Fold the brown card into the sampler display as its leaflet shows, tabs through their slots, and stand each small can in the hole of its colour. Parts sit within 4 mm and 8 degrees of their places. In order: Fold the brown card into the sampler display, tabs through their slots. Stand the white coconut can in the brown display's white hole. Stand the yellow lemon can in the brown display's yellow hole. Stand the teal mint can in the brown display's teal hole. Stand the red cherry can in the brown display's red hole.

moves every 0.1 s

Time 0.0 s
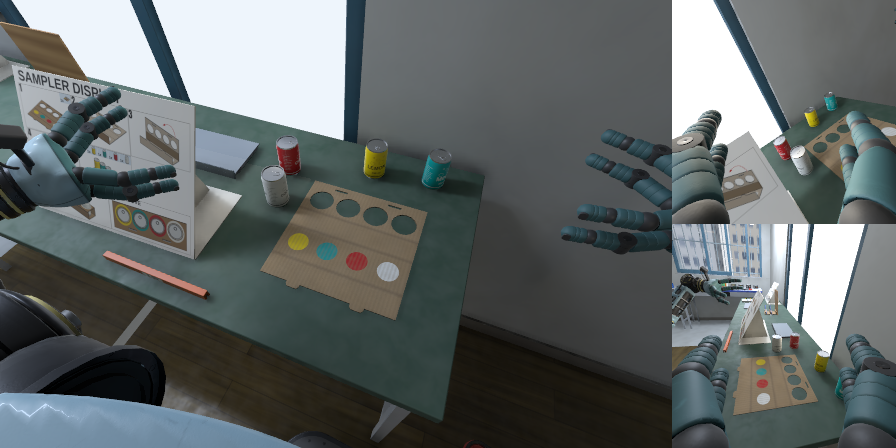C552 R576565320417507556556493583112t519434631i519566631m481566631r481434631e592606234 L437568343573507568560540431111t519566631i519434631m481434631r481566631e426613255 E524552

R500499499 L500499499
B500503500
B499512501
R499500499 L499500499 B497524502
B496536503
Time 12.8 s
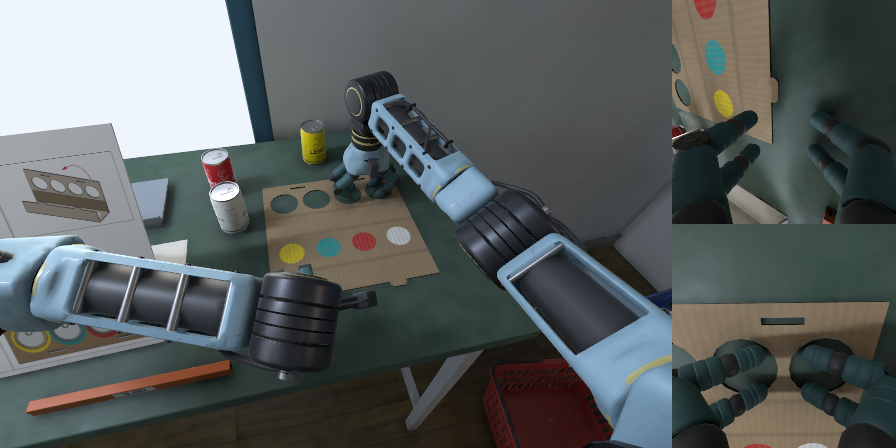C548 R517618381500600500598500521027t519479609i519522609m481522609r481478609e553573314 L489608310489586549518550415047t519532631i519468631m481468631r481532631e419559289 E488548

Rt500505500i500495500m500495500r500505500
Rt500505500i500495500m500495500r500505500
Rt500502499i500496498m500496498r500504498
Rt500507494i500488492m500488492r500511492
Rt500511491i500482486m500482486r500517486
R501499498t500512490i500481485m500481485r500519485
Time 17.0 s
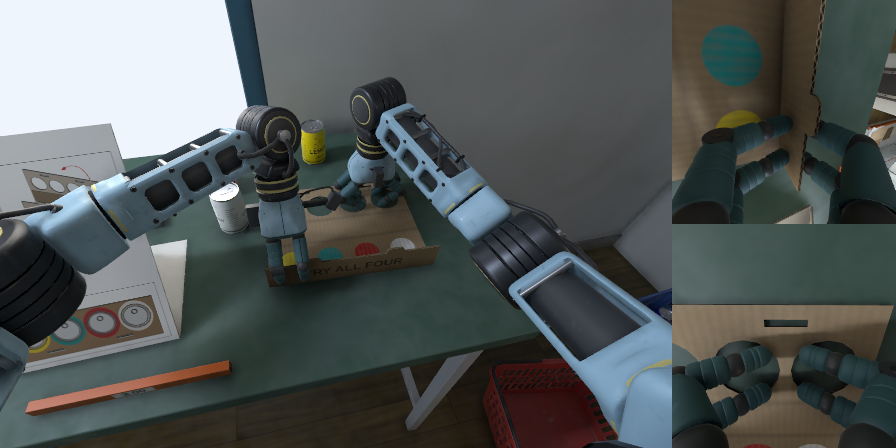C548 R519618375500600500598500518020t519483608i519519609m481519609r481481608e559580311 L485609328508592461519460410000t519515627i519499622m481498623r481513627e429562291 E488548

L496498519t500503503i500488507m500490506r500500502
L496499519499500500500t500504502i500488506m500489505r500501502
L496499518t500502501i500490504m500490504r500500501
L496499518504500501500t500501500i500492503m500492503r500498500
L496500519506499501500i500493502m500494502r500497499
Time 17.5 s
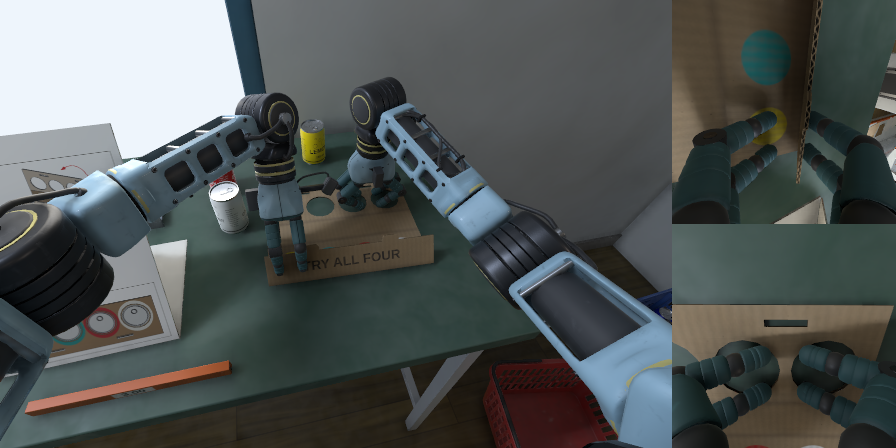C548 R518618374500600500598500518020t519483608i519519609m481519609r481481609e559580311 L483609335509591459518458411025t518526631i519485629m481485630r481525632e437558293 E488548

L496501518510499502500t500498499m500495501r500496498
L496502517513499503500i500496501m500496501
L496503513517500504500t500496500r500494499
L497504509519500504500i500497501m500497501
R499500497502496500500 L498504504516500503500
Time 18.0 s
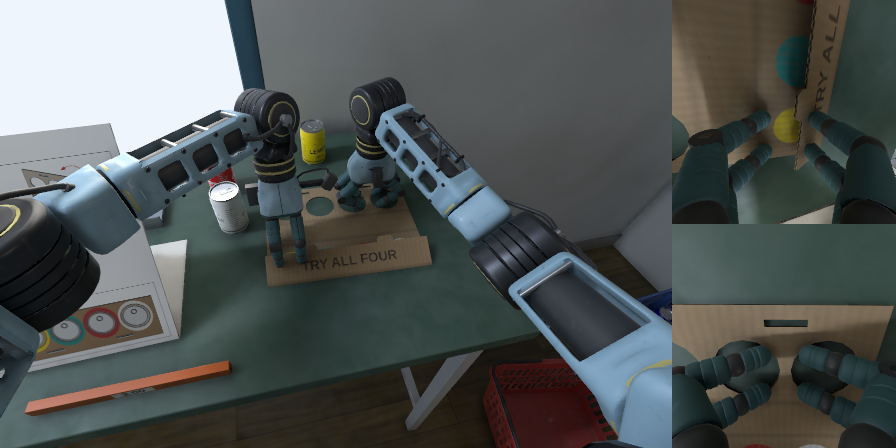C548 R518618374499600500599501517020t519483608i519519609m481519609r481481609e559580311 L482610341505597476520475405033t518530632i519480631m481480631r481529632e434557293 E488548

R499500497504496500500 L499503499
R499498497508496501500 L500500492500500500500r500494499
R499497497512496502500 L502498485492500498500
R500496497516496502500 L504498480489500498500
R501495497520496503500 L505499477491500498500
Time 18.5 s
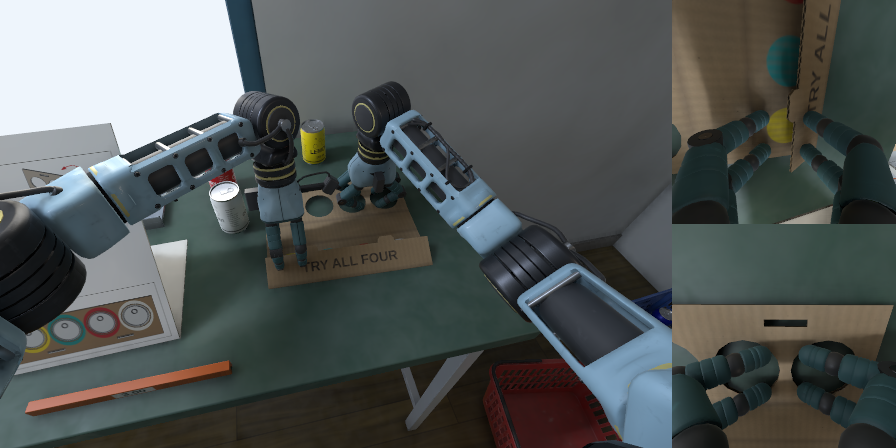C548 R518617374497599512598501518020t519483608i519519609m481519609r481481608e563584309 L483609337506596473520473406030t518525631i519479631m481479631r481524631e431557292 E488548

R501494497523497504500t500511492m500482486 L505502476496500500500m500499500
R501494496525497504500 L504503477
R501494496526498504500 L504505480503500501500
R501494495527498504500e533518478 L503506483506500501500
R501495495527498505500 L502507486510500502500
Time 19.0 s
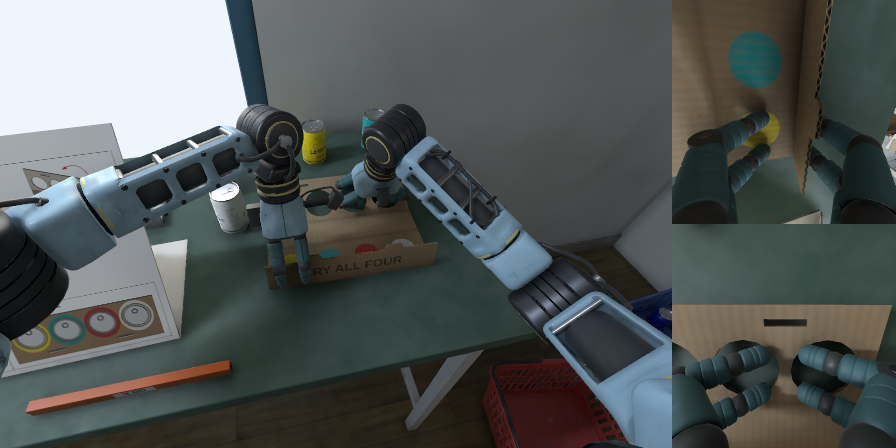C548 R518614374491590542598501519020t519482608i519519609m481519608r481481608e573592303 L485610330506597475520474405030t518525631i519479631m481478631r481524631e427558291 E488548

R501495495527498505500 L502508488513500503500i500499500
R501497495526498504500 L502509489515500503500
R500498496524498504500 L502510490514500503500
R500499497520498503500t500512490m500483488r500518487 L501510492510500502500t500507500i500491500m500491500r500508500
R500500498517498502500
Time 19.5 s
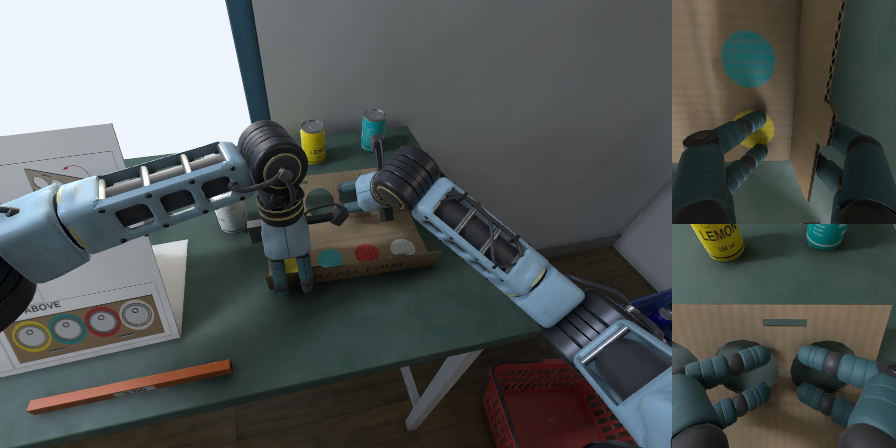C548 R518611374486574566598501520020t519482609i519519609m481519608r481481608e583597295 L485612328502600494521494402036t518528631i519475630m481475630r481526631e420558290 E488548

R500499498513499501500 Li500491501m500491501r500508500
R500499499511499501500 Li500491501m500491501
R500496499509499501500 Li500491501m500491502
R500493499508499501500 Li500490502m500490502
R500489498507499500500 Li500489502m500490502
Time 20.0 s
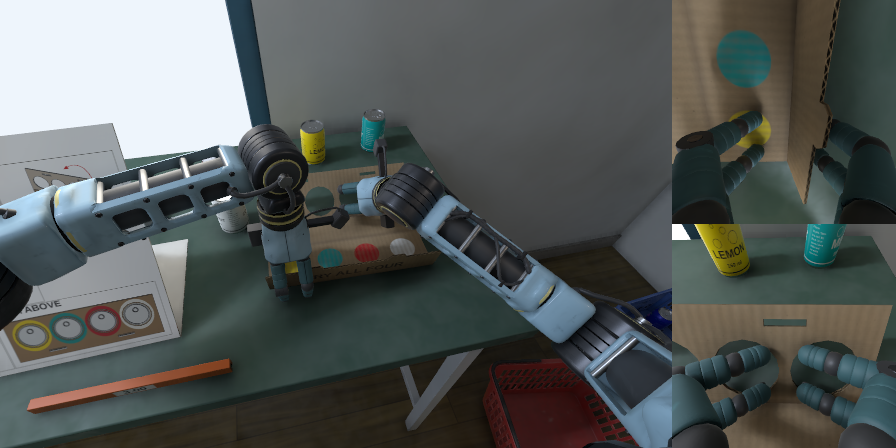C548 R518609374484565574598501520020t519482609i519519609m481519608r481481608e586599292 L485612328502600495521495402042t518532631i519472630m481472630r481531631e420558290 E488548

R500486497507499500500 Li500489502m500489502
R501484495507499500500 Li500488502m500488502
R501482494506499500500e508496499 Li500487502m500487503
R501481492505499500500m500483489r500518488 Li500486502m500486503
R501480491504499500500 Li500485502
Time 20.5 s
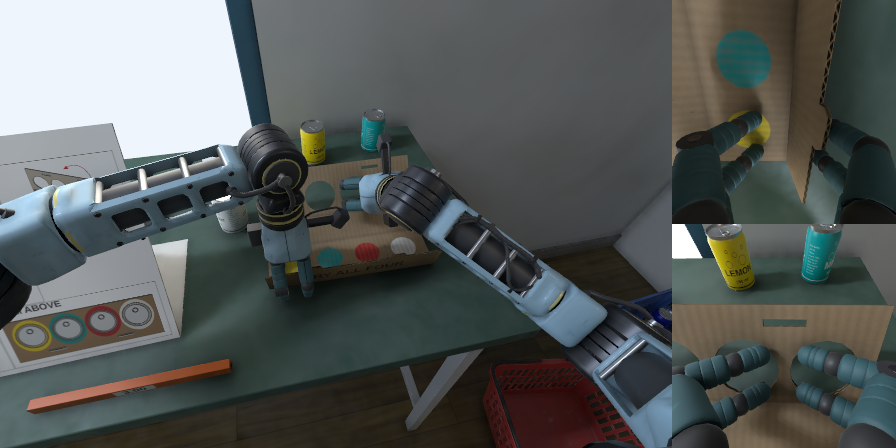C548 R519603372483560578598500521020t519482609i519518609m481518608r481481609e588598291 L485611328502600495521495402043t518532631i519472630m481472630r481532631e419558290 E488548

R501481490504500501500 Li500484502m500485502
R502482489503500501500 Lm500485502
R502485490503500501500r500519485 Li500483502m500484502
R501487490 Li500482502
R501490492 Li500481502m500483501
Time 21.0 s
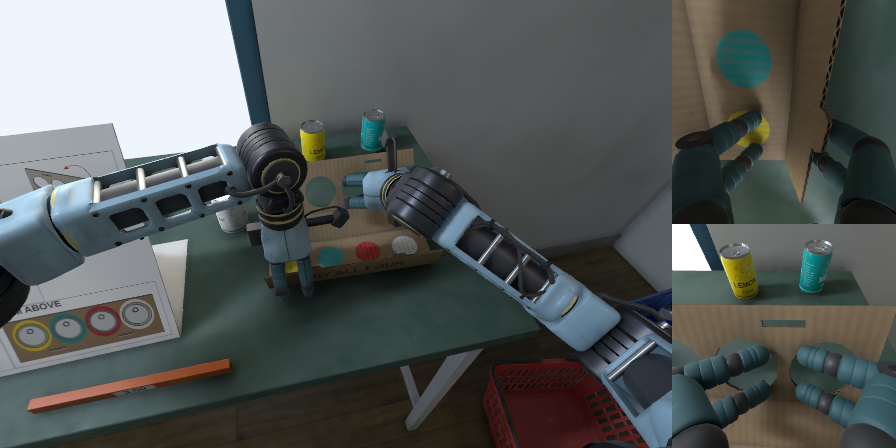C548 R519598368483556581598499521020t519481609i519518608m481518609r481481610e590598290 L485611328502600496521495402043t518532631i519472630m481470631r481532631e419557290 E488548

Rt500513489i500484488m500484489r500519484
R499498499497500501500 Li500480502
R498503503495501500500 Li500479503m500485501
R497509508491501500500 Li500478503
R497514511489501499500 Li500477502m500488500
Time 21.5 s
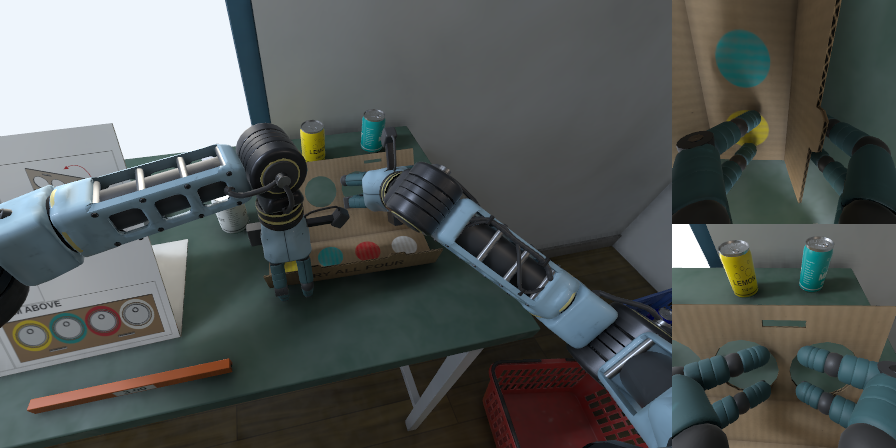C548 R519599369484559579598499521020t519482608i519518608m481518609r481481610e589597291 L485611328502600496521496402045t518532631i519470631m481463632r481532631e419557290 E488548

R497516512488500499500 Lm500490500
R497517511489500498500 Li500479501m500494500
R498512507492500498500 Li500480500m500497500
Ri500483488m500483487r500519483 Lm500500501
R499503500497499498500 Li500489500m500503500
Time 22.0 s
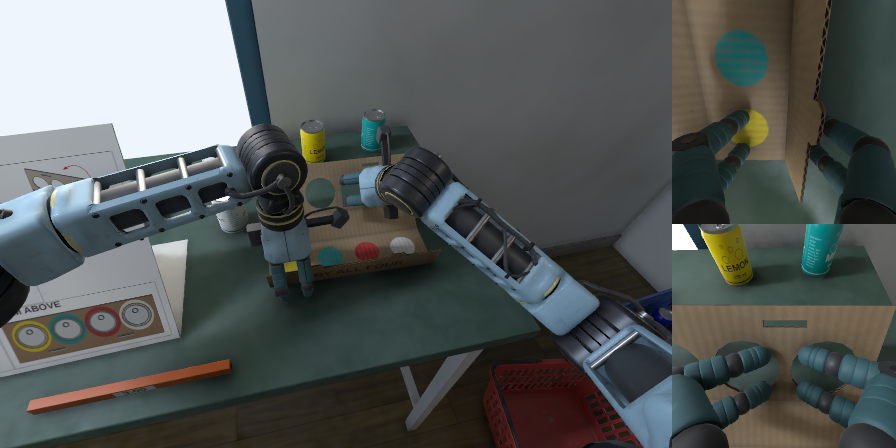C548 R519603372484567572598501520020t519482608i519519608m481519610r481481610e585597293 L485611328502600496521496402055t518532631i519460632m481457632r481532631e419557290 E488548

R499502499 Li500491500m500506500
Li500493500m500508500
Li500494500m500510500
R499503499t500509493i500487492m500486491r500515488 Lt500509500i500486499m500502500r500509500
R499505500498499498500t500503498i500495498m500495498r500506497e500497504 L500508497t500521500i500472496m500488500r500521500
